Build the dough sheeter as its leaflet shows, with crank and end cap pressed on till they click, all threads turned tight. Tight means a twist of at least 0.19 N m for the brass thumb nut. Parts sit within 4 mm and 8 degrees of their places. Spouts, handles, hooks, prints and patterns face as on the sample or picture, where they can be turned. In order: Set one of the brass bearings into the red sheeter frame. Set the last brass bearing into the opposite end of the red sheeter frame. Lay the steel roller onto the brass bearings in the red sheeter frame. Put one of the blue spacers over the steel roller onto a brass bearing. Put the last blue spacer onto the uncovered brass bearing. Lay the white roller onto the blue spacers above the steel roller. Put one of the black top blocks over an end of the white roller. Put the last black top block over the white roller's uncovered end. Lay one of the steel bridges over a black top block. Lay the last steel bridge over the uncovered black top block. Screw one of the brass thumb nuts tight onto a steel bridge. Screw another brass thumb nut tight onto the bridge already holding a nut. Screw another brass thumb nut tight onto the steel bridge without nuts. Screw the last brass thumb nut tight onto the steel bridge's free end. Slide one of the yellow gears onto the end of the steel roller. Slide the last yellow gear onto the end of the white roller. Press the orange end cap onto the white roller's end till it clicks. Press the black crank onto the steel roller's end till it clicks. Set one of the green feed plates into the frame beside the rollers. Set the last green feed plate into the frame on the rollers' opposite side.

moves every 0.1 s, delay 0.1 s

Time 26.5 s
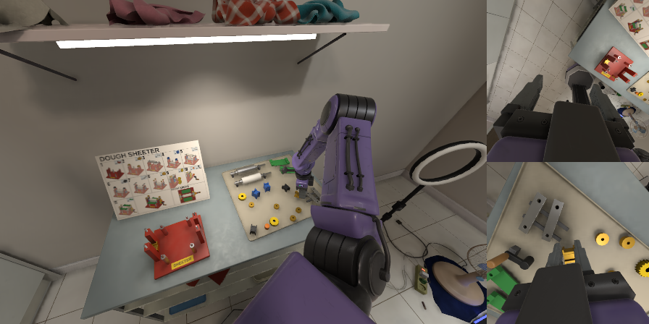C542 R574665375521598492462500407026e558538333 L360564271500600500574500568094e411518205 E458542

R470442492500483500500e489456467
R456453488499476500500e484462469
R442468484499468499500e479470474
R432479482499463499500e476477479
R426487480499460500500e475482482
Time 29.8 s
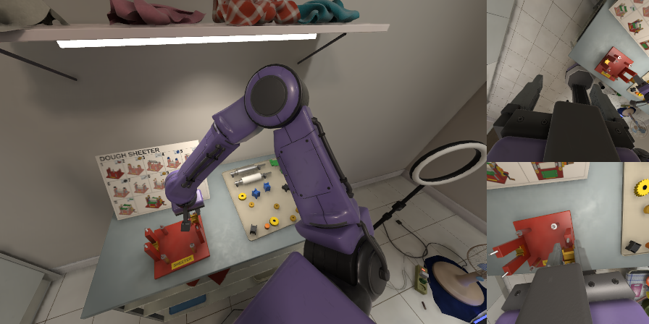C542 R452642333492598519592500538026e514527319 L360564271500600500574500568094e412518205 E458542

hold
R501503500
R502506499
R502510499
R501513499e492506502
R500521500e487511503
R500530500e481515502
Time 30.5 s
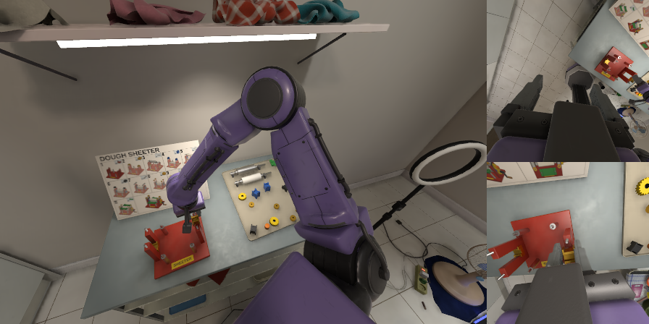C542 R452646333492598520592500538026e511529320 L360564271500600500574500568094e412518205 E458542

R500537500e476519500
R500539500e474520499
R500536499e476520499
R500530499e479517498
R501521499e486513498
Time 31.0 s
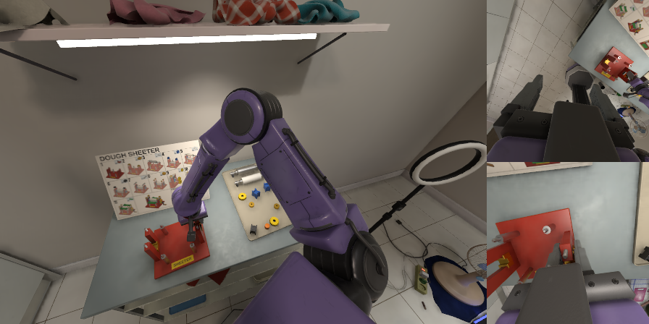C542 R452660333492598519592500538026e503536319 L360564271500600500574500568094e412518205 E458542

R501513500e491508499
R501506500e496504500
Re499502501
hold
hold
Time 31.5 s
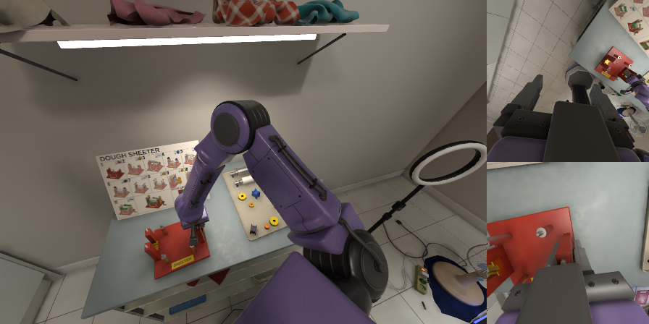C542 R452666333492598520592500538026e498540319 L360564271500600500574500568094e412518205 E458542

hold
R500501500500500500510
R500501500500500500508
hold
R500500500
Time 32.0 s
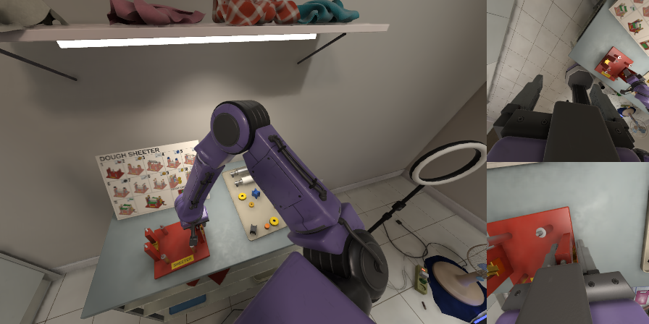C542 R452666333492598520592500538036e498540319 L360564271500600500574500568094e412518205 E458542

hold
hold
hold
hold
R500494500
R500487500
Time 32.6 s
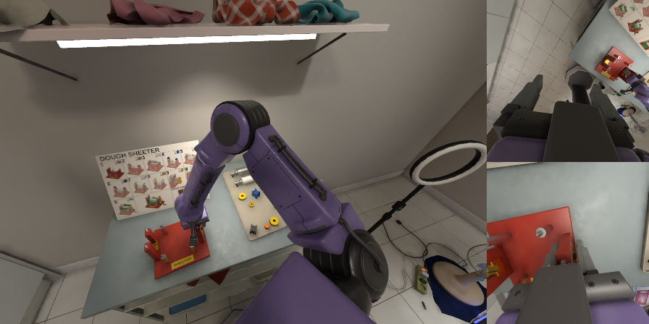C542 R452666333492598520592500538034e499539319 L360564271500600500574500568094e412518205 E458542

R500473500
R500461500e526479503
R500447500e535473503
R501441500e540473502
R503444504501498499500e539477502
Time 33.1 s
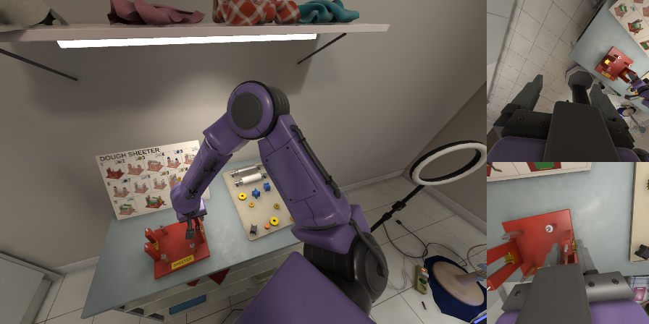C542 R452648333491598520592500538034e510530319 L360565271500600500574500568094e412518205 E458542

R507454511501495498500e537484504
R514470522502489496500e533494510
R521484534502484494500e532503517
R529496548503478491500e533511523
R535502558504474490500e536517526
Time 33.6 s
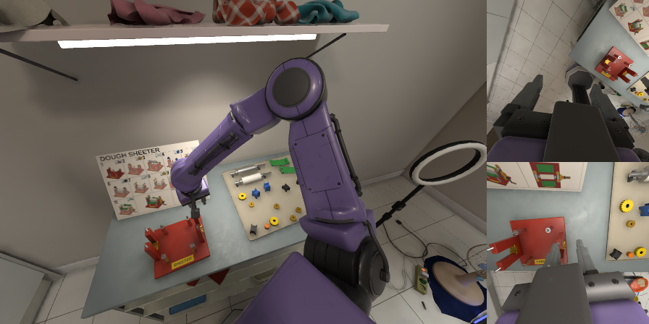C542 R457635341493598521586495551034e523526323 L360564271500600500574500568094e412518205 E458542

R539506565506471490500e538520526
R540506567507469490500e539521524
R541506568508469490500e538523521
R541507568508469490500e537524517
R540507568509469491500e536526515
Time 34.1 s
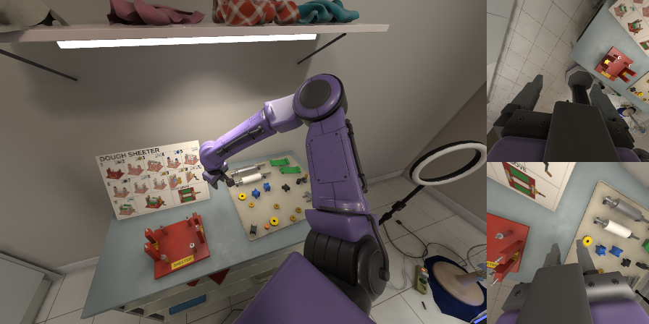C542 R474638369497596527554479582034e540535333 L360564271500600500574500568094e412518205 E458542

R539508568509468491500e535527513
R539508569510468492500e534528511
R539509569511469493529e533530509
R538509568511469494500e531531507
R537511566511470494500e527532506
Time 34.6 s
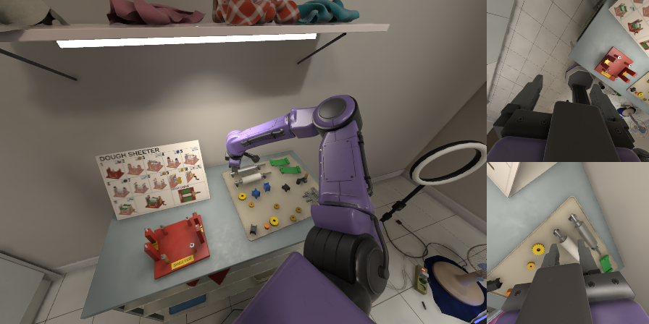C542 R493642402492592539503461592063e558550340 L360564271500600500574500568094e412518205 E458542

R533516560511472495500
R528523552510476496500
R520534539508482498500
R513542527506488499500
R506543515504493500500
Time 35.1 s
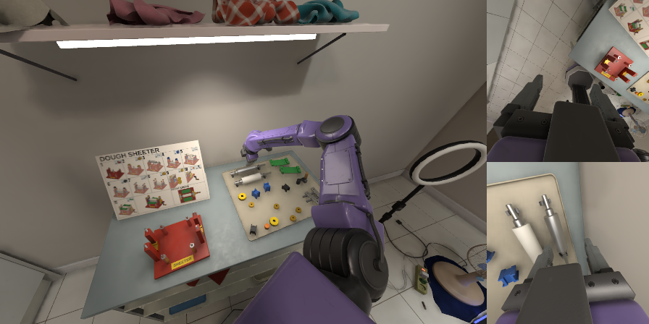C542 R505654423483588545470452582063e561563343 L360564271500600500574500568094e411518205 E458542

R502537507
R499526502
R498517500
R498508500500500500500
hold
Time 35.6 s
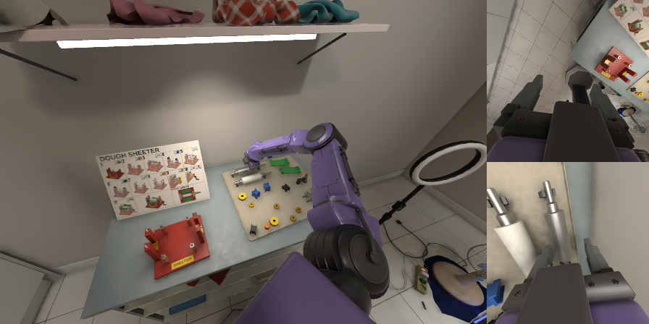C542 R506665425481587546468450580063e557568345 L360564271500600500574500568094e412518205 E458542

hold
hold
R497502501
R494506501
R493513502
R493518502e488512503
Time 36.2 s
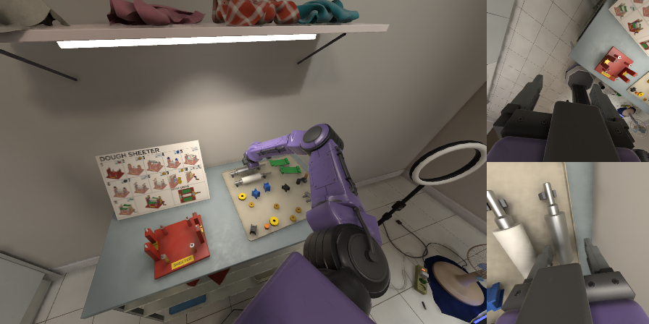C542 R504667426481587546468450580063e554569346 L360564271500600500574500568094e411518205 E458542

R496521501e489514503
R498521500e491513502
R499516500e493511502
R500511500
R500507500
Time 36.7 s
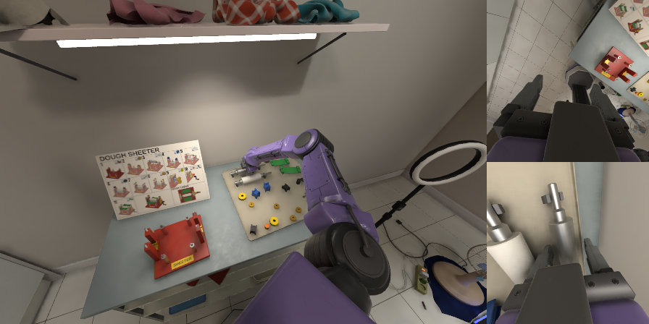C542 R503674426481587546468450580062e550574347 L360564271500600500574500568094e411518206 E458542

hold
hold
hold
hold
R500507500500500500460
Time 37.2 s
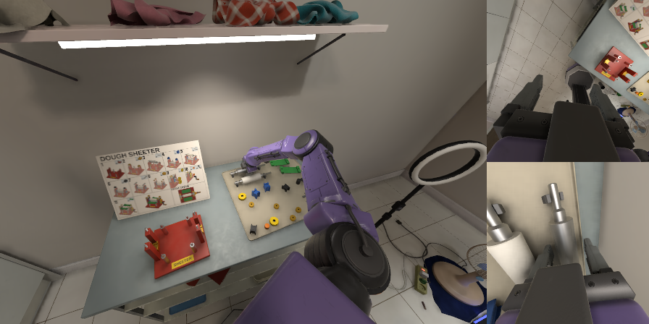C542 R503674426482587546468450581062e550574348 L360564271500600500574500568094e411518206 E458542

R500507500500500500460
R500507500500500500460
R500504501500500500462
hold
hold
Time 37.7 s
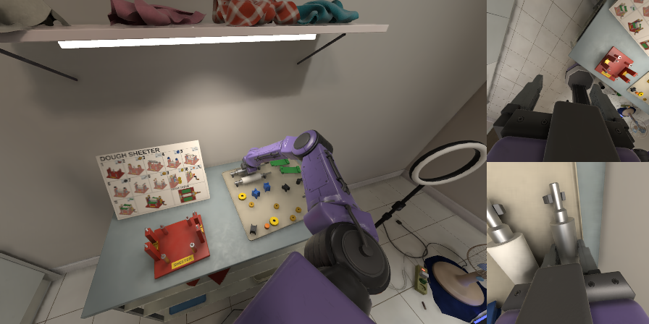C542 R503675426482587546468450580038e550575348 L360564271500600500574500568094e411518206 E458542

hold
R500499501
R500492501
R500478501
R499461500
R497444495
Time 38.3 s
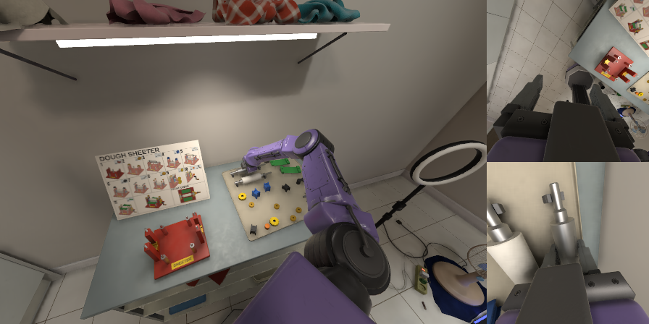C542 R503673425482587546467451581038e551573346 L360564271500600500574500568094e412518204 E458542

R493433488500500500500e525469491
R485433477498500499500
R476442466496500499500
R468457453494500498500
R462469444492500498500e496475493
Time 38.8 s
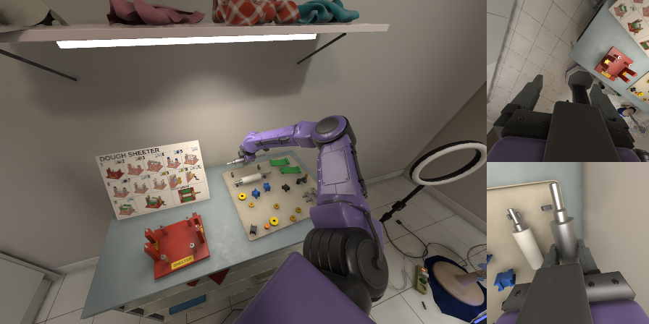C542 R498647417483589543467454582038e560557342 L360564271500600500574500568094e411518205 E458542

R459477438492499497500e488477495
R458481436492499497500e483479496
R458483436492499497500
R458485435491499497500
R458486435491499497500
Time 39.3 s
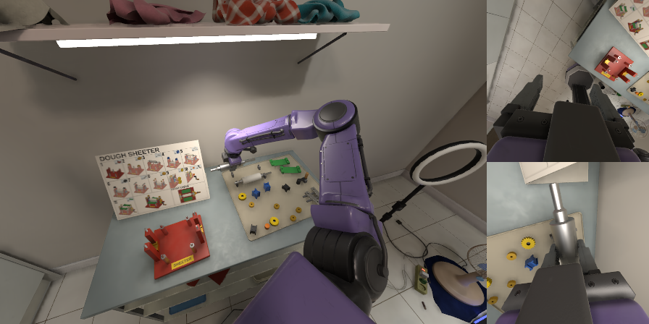C542 R482639394486593533465464587038e556549340 L360564271500600500574500568094e412518205 E458542

R457487434491499497500e467481494
R457488434491500497500e465484493
R457488434492500497500e463486492
R458489435492499497500
R458490435492499498500
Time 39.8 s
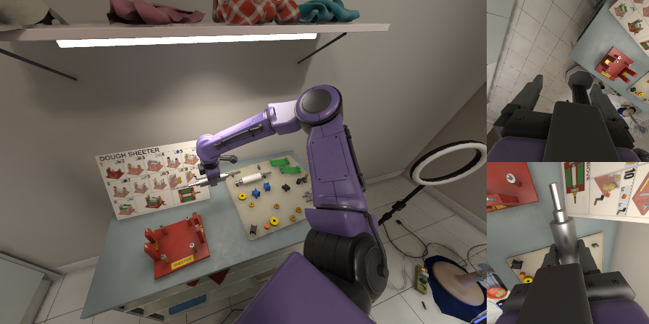C542 R464634366491598520464478590038e541541337 L360564271500600500574500568094e412518205 E458542

R458491434491499498500
R458492434491500498500e458495488
R459493436491499497500e458499488
R462495440492499497500e460502487
R466499448493499498500
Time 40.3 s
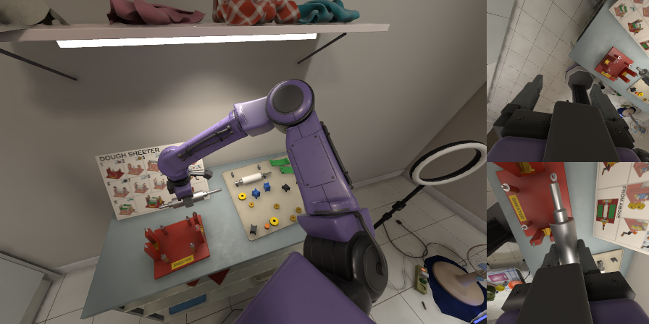C542 R446632338495600508462491592038e523537332 L360564271500600500574500568094e412518205 E458542

R472505456494500499500
R481517469496500499500
R489529480
R495534491499500500500
R498532496e488518504
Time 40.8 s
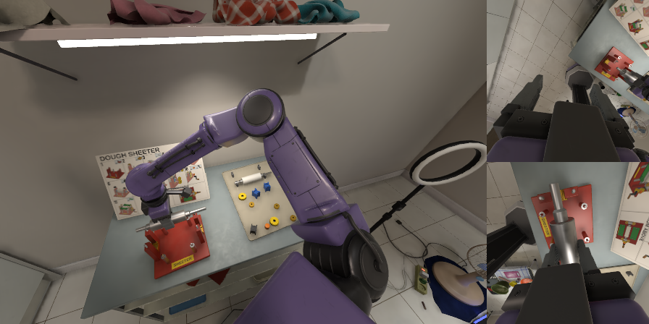C542 R434638320498600499461500592038e507542327 L360564271500600500574500568094e412518205 E458542

R500523500e493515505
R500515500e495510503
R501506500
hold
hold
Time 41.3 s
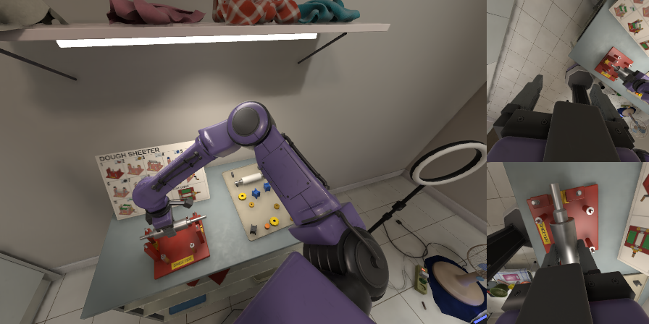C542 R434648320498600499461500592038e505546328 L360564271500600500574500568094e412518205 E458542

hold
hold
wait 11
R500503500
R500508500
R500518500500500499500
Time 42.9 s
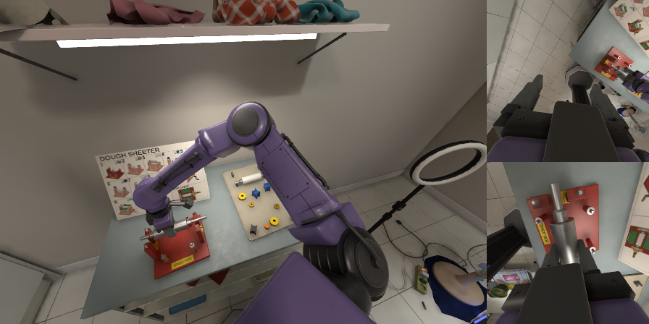C542 R434649320498600499461500592038e504547329 L360564271500600500574500568094e412518205 E458542

R501526499501500498500
R501531499
R501531500
R500525500500500499500
R501519500
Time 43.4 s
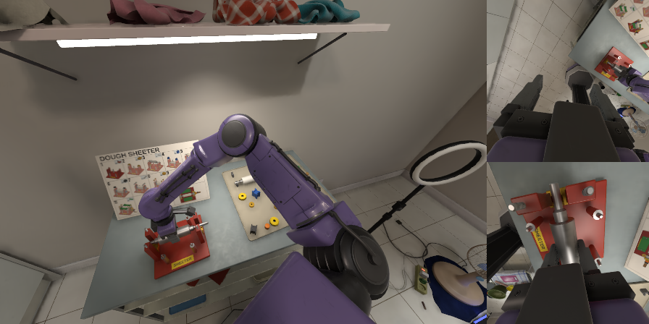C542 R434661320500600500461500592038e500552328 L360564271500600500574500568094e412518205 E458542

R500512499
R501509499
R501506500
R501504500e499506502
R500501500
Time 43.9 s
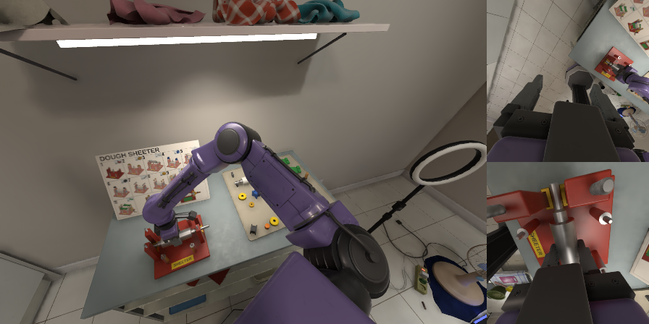C542 R434667320500600500461501592038e497557328 L360564271500600500574500568094e412518205 E458542

hold
hold
hold
R500501500501500500510
R500501500501500500508
hold
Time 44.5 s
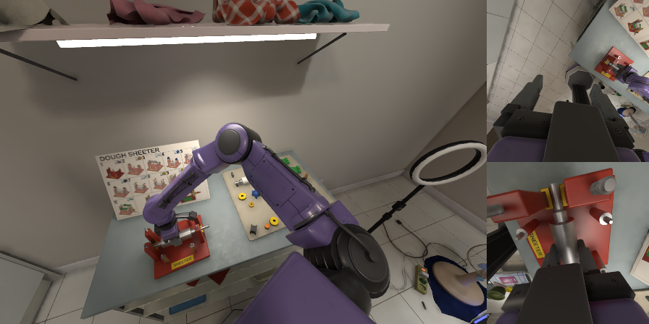C542 R434667320500600500461500592048e497557328 L360564271500600500574500568094e412518205 E458542

hold
hold
hold
R501494500
R501486499
R500472500
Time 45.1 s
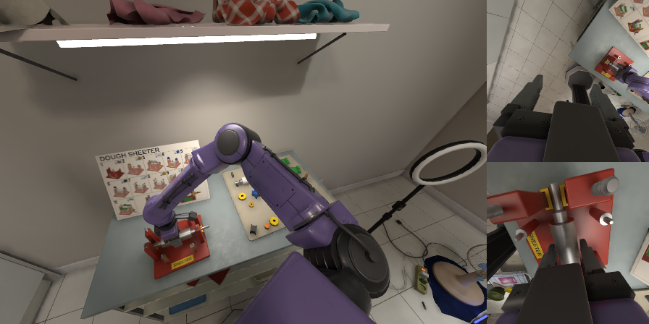C542 R434667320500600500461500592046e497557328 L360564271500600500574500568094e412518205 E458542

R500459500
R500446500e518471500
R501439500e521470499
R505443503499502499500
R511452508499504498500
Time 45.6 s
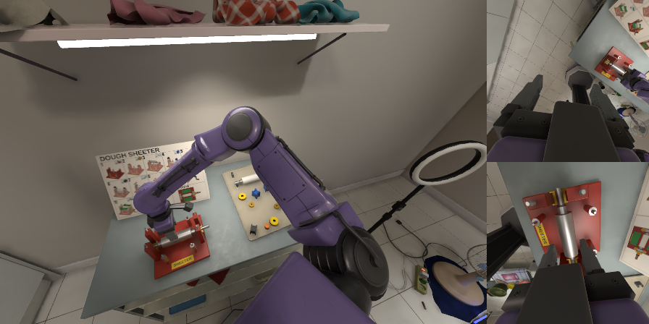C542 R434649320500600501461499592046e503547328 L360564271500600500574500568094e412518205 E458542

R523469517500509497500
R535483527500514496500
R548495536500519495500e535488510
R557501543500523495500e540492513
R562504546500525494500e542494512
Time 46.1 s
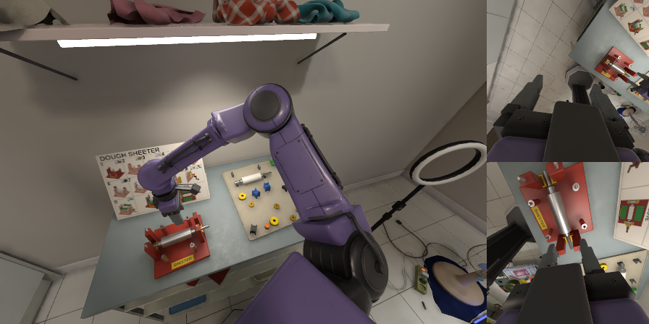C542 R445635328504600500476501597046e515537329 L360564271500600500574500568094e412518205 E458542

R564506547500526494500e541496510
R564507547500526493500e539499509
R564509547500526493500
R564511547499526493500
R564512547499526494500
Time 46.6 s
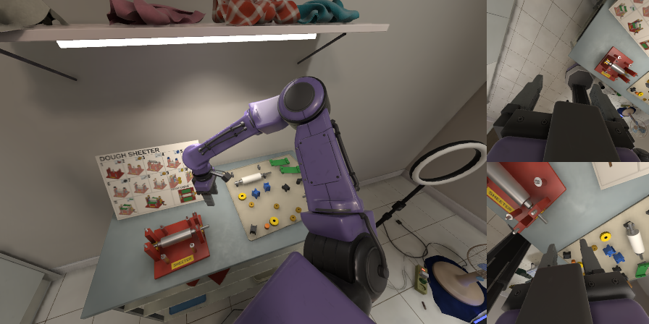C542 R472638348512599497514502599046e533536334 L360564271500600500574500568094e412518205 E458542

R564514547499525494500e531511508
R564515547499525494504
R562518545498525494500
R559521543498524494500
R549528537498520495500e511523511
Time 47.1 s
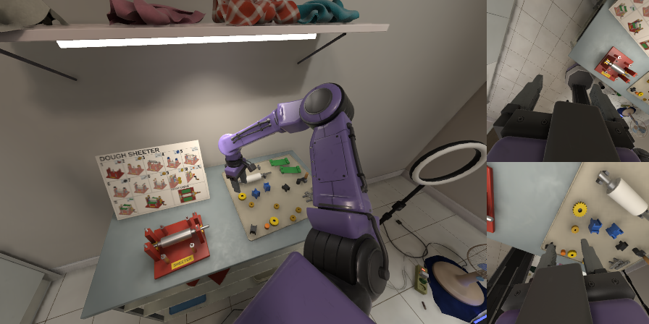C542 R500644369517598488551502586050e546541337 L360564271500600500574500568094e411518205 E458542

R539535529499516496500
R525538519500510498500
R514535511500506498500
R505527505
R501517501
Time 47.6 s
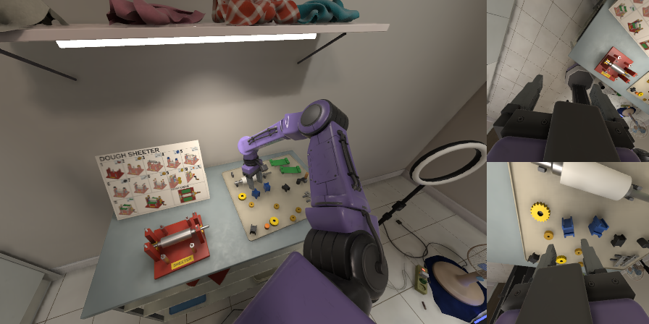C542 R516660380519596481569501572050e547553343 L360564271500600500574500568094e411518205 E458542

R500509500
hold
hold
hold
hold
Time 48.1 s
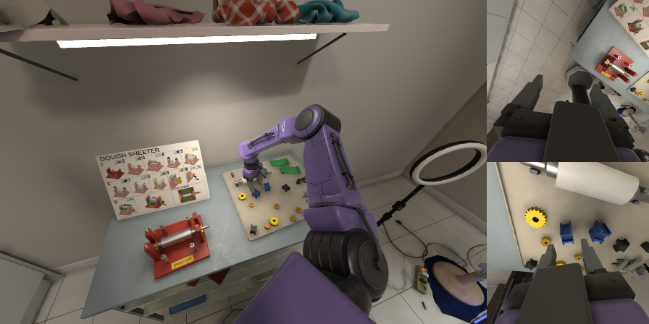C542 R516663381519596481570500572050e546554343 L360564271500600500574500568094e412518205 E458542

hold
R500505499
R500511499501501500500
R500520499
R500524500500502500500
R500523500
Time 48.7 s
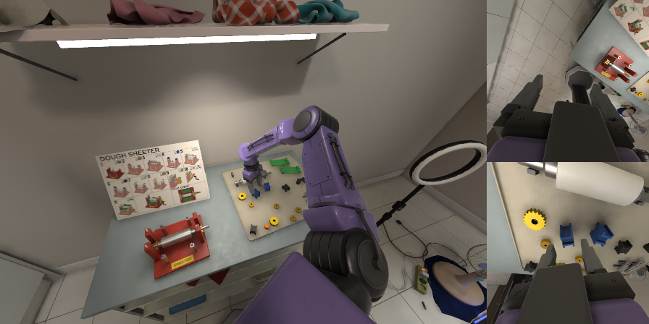C542 R516666381519597482570500571050e545555344 L360564271500600500574500568094e412518205 E458542

R500516500
R500508500
hold
hold
R500500500
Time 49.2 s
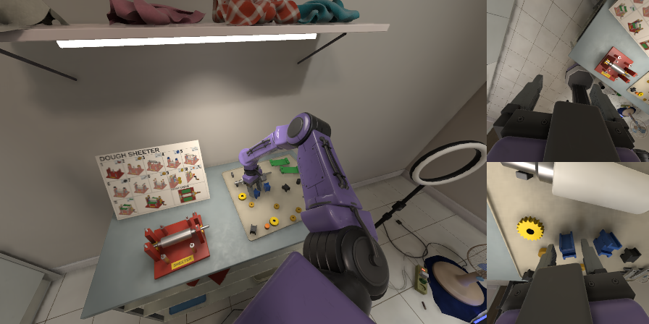C542 R516673381519596481571500570050e543560345 L360564271500600500574500568094e412518205 E458542

hold
R500500500500500500460
R500500500500500500460
R500499500500500500460
R500500500500500500490
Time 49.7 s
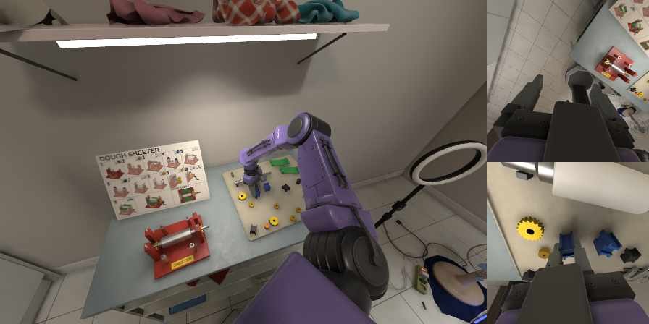C542 R516673381519596481571500570026e543560345 L360564271500600500574500568094e412518205 E458542

R500500500500500500490e504501500
R500500500500500500490
hold
hold
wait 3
R500494500
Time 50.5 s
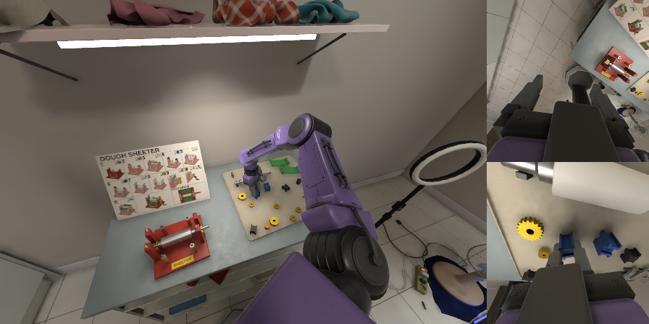C542 R516673381519596481571500570026e544561345 L360565271500600500574500568094e412518205 E458542

R500488500
R500475500
R499463498
R495448496
R489439492500501500500e512465485
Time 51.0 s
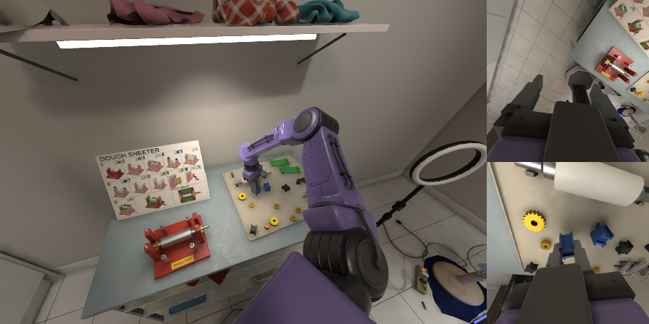C542 R516661380518597482571500570026e547553343 L360565271500600500574500568094e412518205 E458542

R478440485500502500500e505465484
R466446476500504500500e496468484
R454459468499505499500e482473486
R445470463499506499500e473478488
R440479459499506500500e466483490
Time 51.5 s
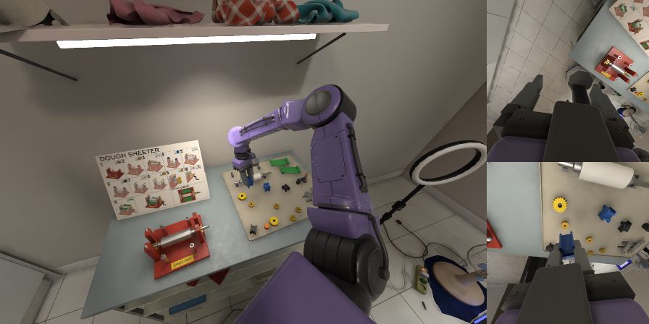C542 R503641372517597481574500567026e547541337 L360564271500600500574500568094e411518205 E458542

R438484458500507500500e464486489
R438486457500507500500
R438487458500507500500
R438488458499507501500
R438490458499507501500
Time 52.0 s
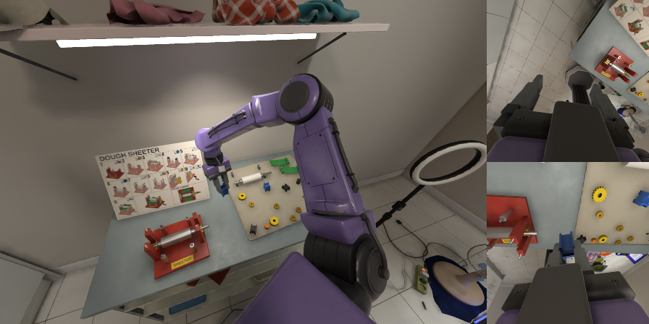C542 R476633354516597480581499559026e530534332 L360564271500600500574500568094e412518205 E458542

R437492457499507501500e460500486
R437493457500507501500e459503485
R437494457500507501500e458506483
R437495458500507501500e457509480
R437496458500507501500e456513479
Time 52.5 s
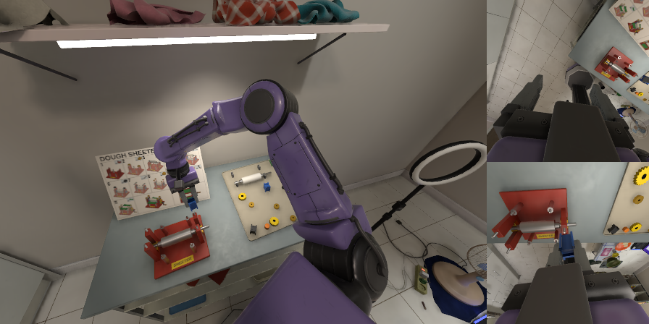C542 R449630335514597478586499550026e512534325 L360564271500600500574500568094e412518205 E458542

R437497458500507501500e457516478
R440498459500506501500
R444500462500506501500
R452507467500505501500
R461514474500505501500
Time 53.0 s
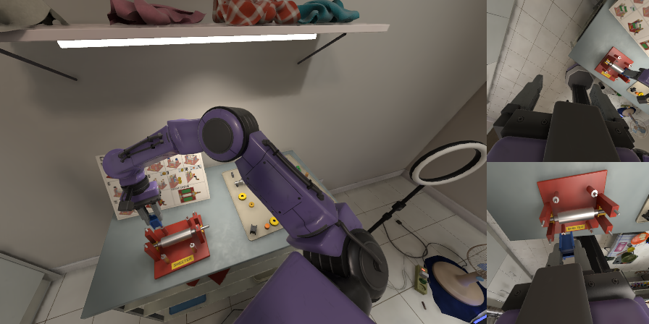C542 R423629318511597477591499542026e494541315 L360564271500600500574500568094e412518205 E458542

R474522483
R485526491
R494523497
R499516500
R500508501
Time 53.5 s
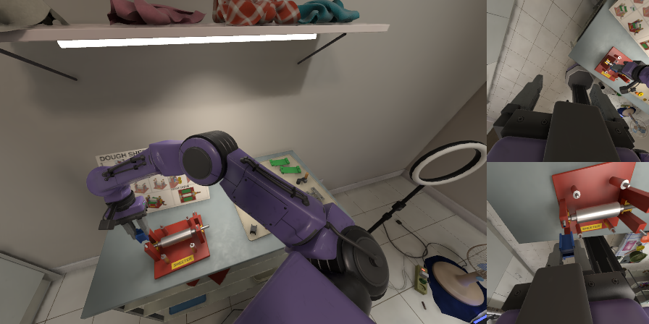C542 R414639311510597476592500539026e484551310 L360564271500600500574500568094e412518205 E458542

hold
hold
hold
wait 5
R500502501
R500505501499500500500
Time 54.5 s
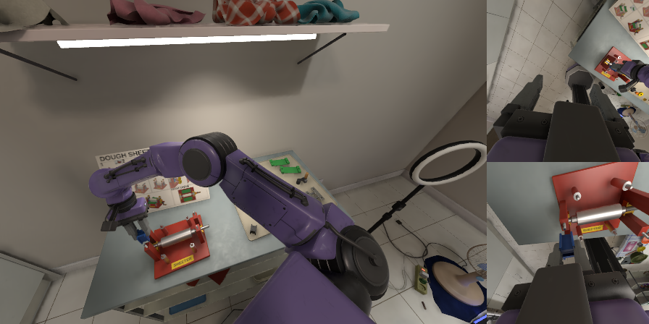C542 R414640311510597476592500539026e484552310 L360564271500600500574500568094e412518205 E458542

R500508501
R500511500
R500516500
R501523499
R500529500
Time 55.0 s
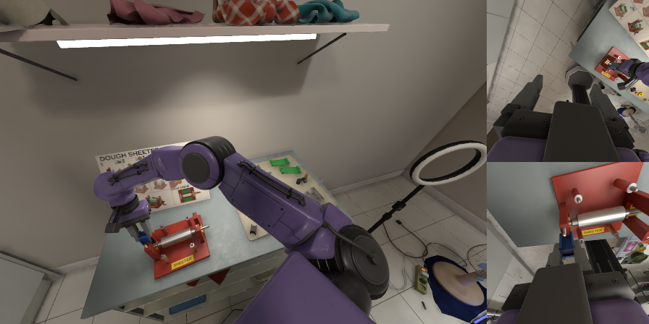C542 R414645312510596475592500539026e483554310 L360564271500600500574500568094e412518205 E458542

R500532500
R500530500
R501524500
R500516500
R500510500
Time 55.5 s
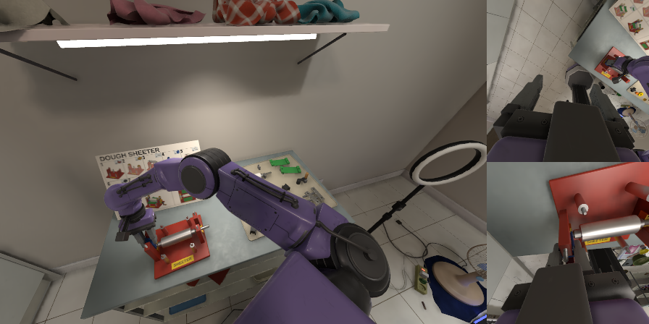C542 R414657312510596475592500539026e480563310 L360564271500600500574500568094e412518205 E458542

R500505500
R500502500
hold
hold
R500501500500500500510
R500501500500500500509
